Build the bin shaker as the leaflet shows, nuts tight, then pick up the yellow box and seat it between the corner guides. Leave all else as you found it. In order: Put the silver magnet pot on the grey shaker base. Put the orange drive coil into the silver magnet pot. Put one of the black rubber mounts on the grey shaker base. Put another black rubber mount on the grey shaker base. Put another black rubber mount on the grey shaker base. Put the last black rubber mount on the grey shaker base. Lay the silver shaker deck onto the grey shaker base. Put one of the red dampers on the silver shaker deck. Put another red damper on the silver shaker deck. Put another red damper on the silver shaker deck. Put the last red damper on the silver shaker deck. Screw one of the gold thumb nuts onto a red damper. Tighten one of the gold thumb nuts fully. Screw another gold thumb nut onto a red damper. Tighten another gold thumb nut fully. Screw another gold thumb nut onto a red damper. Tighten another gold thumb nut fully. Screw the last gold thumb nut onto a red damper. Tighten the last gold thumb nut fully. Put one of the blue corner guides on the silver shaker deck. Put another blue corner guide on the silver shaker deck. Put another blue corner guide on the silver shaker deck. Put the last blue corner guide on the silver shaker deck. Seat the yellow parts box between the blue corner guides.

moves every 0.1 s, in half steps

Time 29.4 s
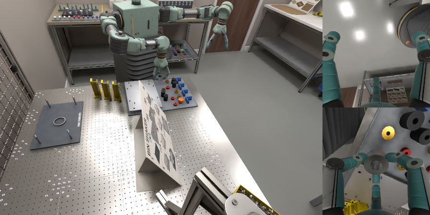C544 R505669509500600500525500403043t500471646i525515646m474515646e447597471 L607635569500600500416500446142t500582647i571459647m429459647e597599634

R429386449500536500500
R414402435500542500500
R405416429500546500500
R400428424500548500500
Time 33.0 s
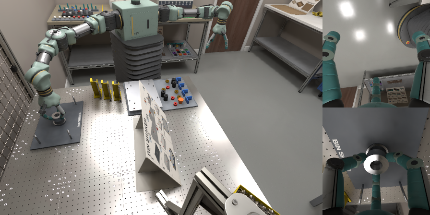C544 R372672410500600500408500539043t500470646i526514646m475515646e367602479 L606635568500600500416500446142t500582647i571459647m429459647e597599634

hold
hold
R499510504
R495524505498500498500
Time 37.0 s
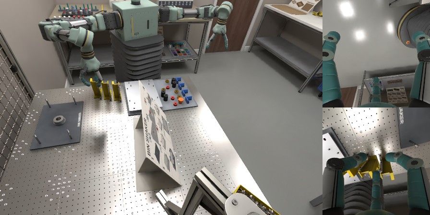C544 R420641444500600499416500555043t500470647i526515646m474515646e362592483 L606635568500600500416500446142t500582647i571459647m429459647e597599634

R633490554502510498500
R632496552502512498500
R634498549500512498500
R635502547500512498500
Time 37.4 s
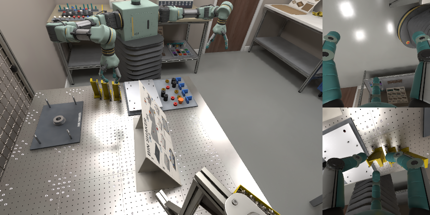C544 R442640452500600499420500560043t500470647i526515646m474515646e376590475 L606635568500600500416500446142t500582647i571459647m429459647e597599634

R635504545500510500500
R635508543502510500500
R634512541502510500500
R636514539500512498500
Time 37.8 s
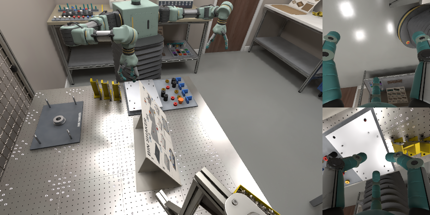C544 R465642459499600500424500565043t500470647i526515646m474515646e396590468 L607635568500600500416500446142t500582647i571459647m429459647e597599634

R635516537500512498500
R635520535500512498500
R634522531500512498500
R636528529500510498500
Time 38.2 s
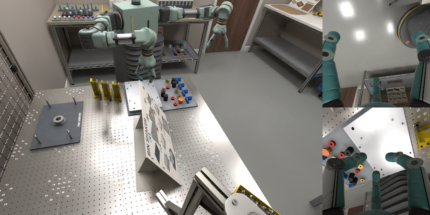C544 R488645464500600500429500570043t500470647i526515646m474515646e418592465 L607635569500600500416500446142t500582647i571459647m429459647e597599634

R635532525500510498500
R634536519500510498500
R631542515500512498500
R630546507500512498500
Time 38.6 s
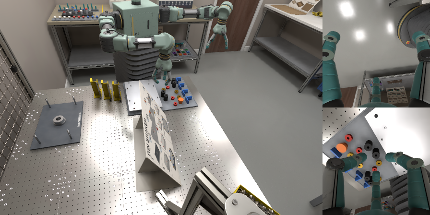C544 R511651467500600500433500574043t500470647i526515646m474515646e441595469 L607635569500600500416500446142t500582647i571459647m429459647e597599634

R627554502500510498500
R619562491500510498500
R606572478500508498500
R584572470500508498500
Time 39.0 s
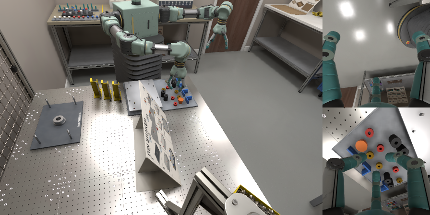C544 R532662466500600501438499578043t500470647i526515646m474515646e462601478 L607635569500600500416500446142t500582647i571459647m429459647e597599634

R556564465498506498500
R531546470498504498500
hold
R500508492
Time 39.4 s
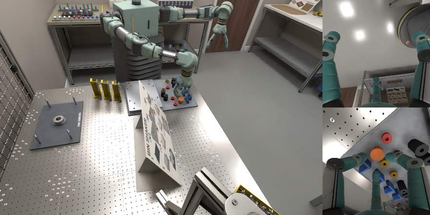C544 R540671460500600501440499580043t500470647i526515646m474515646e474607486 L607635569500600500416500446142t500582647i571459647m429459647e597599634

hold
hold
hold
hold
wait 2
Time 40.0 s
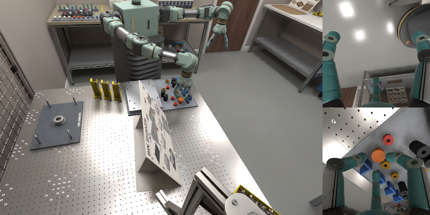C544 R541671460500600500440500580043t500470647i526515646m474515646e474607486 L607635569500600500416500446142t500582647i571459647m429459647e597599634

R493498503
hold
hold
hold
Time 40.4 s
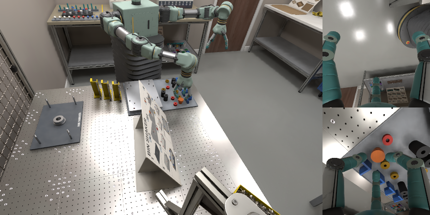C544 R540671460500600500440500580043t500470647i526515646m474515646e474607486 L607635569500600500416500446142t500582647i571459647m429459647e597599634

R490512502
R486528501
R486538501
R490534500
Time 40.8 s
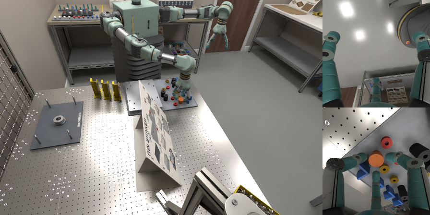C544 R539675460500600500440500580043t500470647i526515646m474515646e473609485 L607635569500600500416500446142t500582647i571459647m429459647e597599634

hold
R496508501
hold
Rt500505500i497498500m503498500
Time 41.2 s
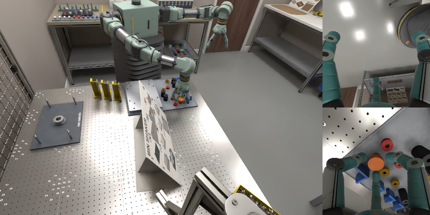C544 R539678460500600500440500580043t500470647i526515646m474515646e473611485 L607635569500600500416500446142t500582647i571459647m429459647e597599634

Rt500511500i490495500m510494500
Rt500504499i495498499m505497499
Rt500502500i498499500m502499500
Rt500504499i496498499m504498499
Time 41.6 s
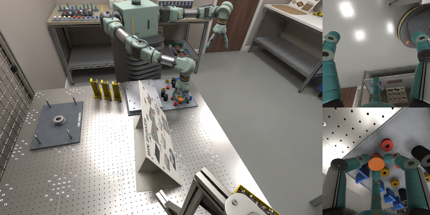C544 R539678460500600500440500580032t500476647i521512646m479512647e473611485 L607635569500600500416500446142t500582647i571459647m429459647e597599634

Rt500510497i490494496m511494496
Rt500513494i484491492m517491492
Rt500513494i483490491m517490491
hold
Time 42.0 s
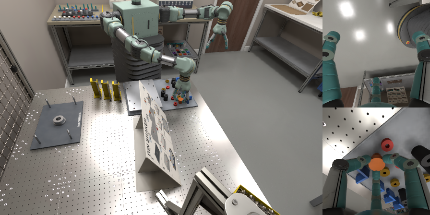C544 R539678460500600500440500580028t500479646i520511646m481511646e473611485 L607635569500600500416500446142t500582647i571459647m429459647e597599634

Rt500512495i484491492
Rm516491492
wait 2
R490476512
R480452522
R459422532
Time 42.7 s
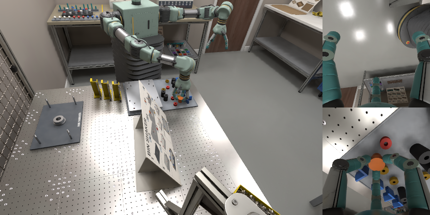C544 R538676461500600500440500580028t500479646i520511646m481511646e471610483 L607635569500600500416500446142t500582647i571459647m429459647e597599634

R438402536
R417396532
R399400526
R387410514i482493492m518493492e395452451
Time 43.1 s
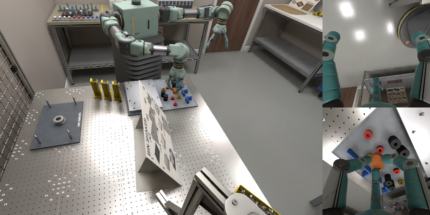C544 R527660466501600499440501580011t500486643i512507643m488506643e456600474 L607635569500600500416500446142t500582647i571459647m429459647e597599634

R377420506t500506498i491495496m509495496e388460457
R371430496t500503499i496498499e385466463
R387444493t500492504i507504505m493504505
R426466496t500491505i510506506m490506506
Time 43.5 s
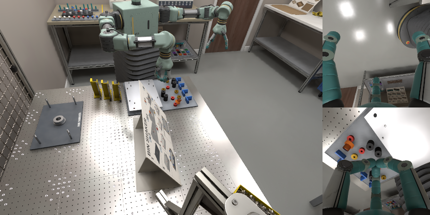C544 R510649467501600499440501580000t500491642i507503641m493503641e436594467 L607635569500600500416500446142t500582647i571459647m429459647e597599634

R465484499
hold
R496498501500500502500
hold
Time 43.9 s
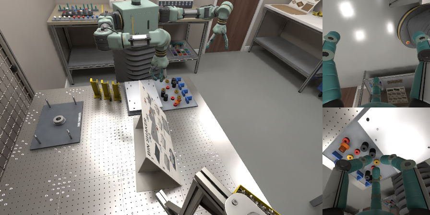C544 R503646467500600500440500580020t500482647i516509646m484509646e432593467 L607635569500600500416500446142t500582647i571459647m429459647e597600634

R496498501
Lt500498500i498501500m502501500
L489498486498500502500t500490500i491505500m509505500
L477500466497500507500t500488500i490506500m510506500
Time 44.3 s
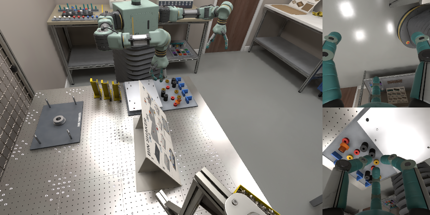C544 R503646467500600500440500580021t500482647i516509646m484509646e432592467 L606635568500600500416500446140t500578647i567461647m433461647e597600634

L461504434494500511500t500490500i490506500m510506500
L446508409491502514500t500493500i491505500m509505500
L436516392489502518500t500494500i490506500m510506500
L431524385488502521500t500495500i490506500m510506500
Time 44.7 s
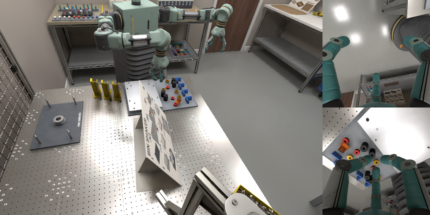C544 R503646467500600500440500580021t500482647i516509646m484509646e432593467 L600636558493600497416493446115t500567647i556468647m444468647e598602623

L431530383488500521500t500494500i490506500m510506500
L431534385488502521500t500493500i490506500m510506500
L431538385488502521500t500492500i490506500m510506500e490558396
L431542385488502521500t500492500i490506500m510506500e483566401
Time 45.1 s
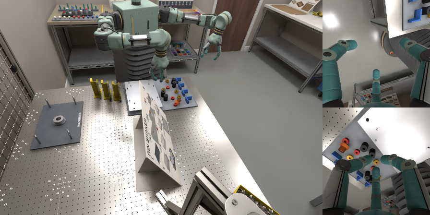C544 R503646466500600500440500580021t500482647i516509646m484509646e432592467 L587642536480597490417478448087t500557647i542476647m458476647e598610608

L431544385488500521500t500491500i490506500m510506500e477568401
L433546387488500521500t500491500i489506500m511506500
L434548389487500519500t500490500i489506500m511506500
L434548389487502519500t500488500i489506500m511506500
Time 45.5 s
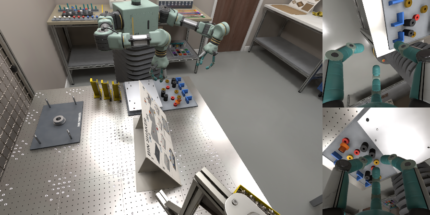C544 R503646466500600500440500580021t500482647i516509646m484509646e432592467 L577649519469594485420466450064t500547647i531482647m469482647e594620592

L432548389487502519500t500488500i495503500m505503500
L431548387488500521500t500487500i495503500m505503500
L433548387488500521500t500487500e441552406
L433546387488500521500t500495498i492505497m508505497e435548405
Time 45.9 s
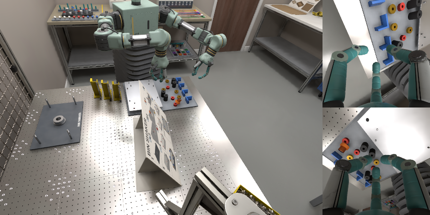C544 R503646466500600500440500580021t500482647i516509646m484509646e432592467 L564659497457588479425452454038t500529647i523487647m477487647e586628577

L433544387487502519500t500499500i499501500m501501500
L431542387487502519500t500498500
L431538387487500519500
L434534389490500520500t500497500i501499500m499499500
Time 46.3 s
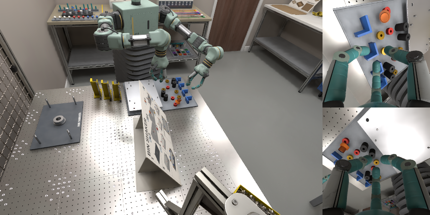C544 R503646466500600500440500580021t500482647i516509646m484509646e432592467 L553666478447581474431441458033t500526647i521488647m479488647e574634562

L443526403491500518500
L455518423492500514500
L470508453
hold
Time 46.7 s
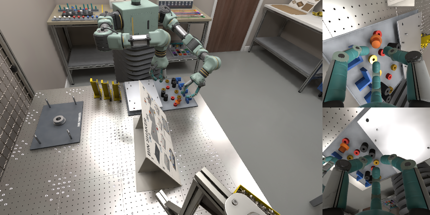C544 R503646466500600500440500580021t500482647i516509646m484509646e432592467 L544670464439574472437433460033t500525647i521488647m479488647e563632549

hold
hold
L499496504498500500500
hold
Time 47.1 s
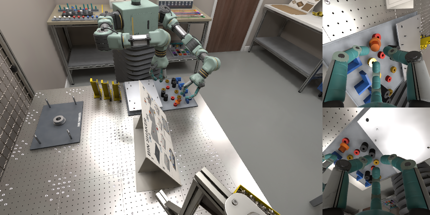C544 R503646466500600500440500580021t500482647i516509646m484509646e432592467 L544670463439574471437433461033t500525647i521488647m479488647e562632549

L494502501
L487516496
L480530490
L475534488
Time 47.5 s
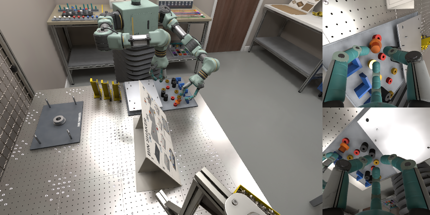C544 R503646466500600500440500580021t500482647i516509646m484509646e432592467 L542673462439574471437433461033t500525647i521488647m479488647e561633548

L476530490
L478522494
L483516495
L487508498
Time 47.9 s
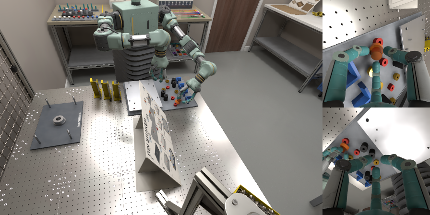C544 R503646466500600500440500580021t500482647i516509646m484509646e432592467 L539678460439574471437433461033t500525647i521488647m479488647e557634546

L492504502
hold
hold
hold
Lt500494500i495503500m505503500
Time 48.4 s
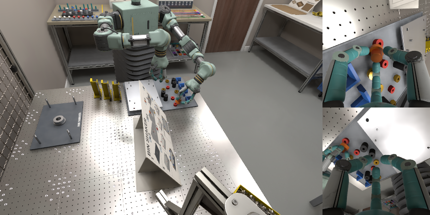C544 R503646466500600500440500580021t500482647i516509646m484509646e432592467 L538678459439574471437433461033t500525647i521488647m479488647e557634546

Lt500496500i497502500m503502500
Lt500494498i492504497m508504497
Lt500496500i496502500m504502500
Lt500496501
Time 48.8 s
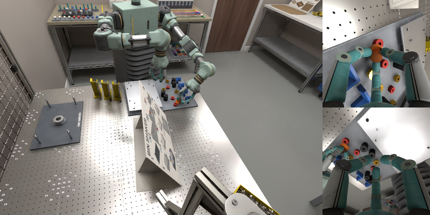C544 R503646466500600500440500580021t500482647i516509646m484509646e432592467 L538678459439574471437433461021t500519646i516491646m484491646e557634546

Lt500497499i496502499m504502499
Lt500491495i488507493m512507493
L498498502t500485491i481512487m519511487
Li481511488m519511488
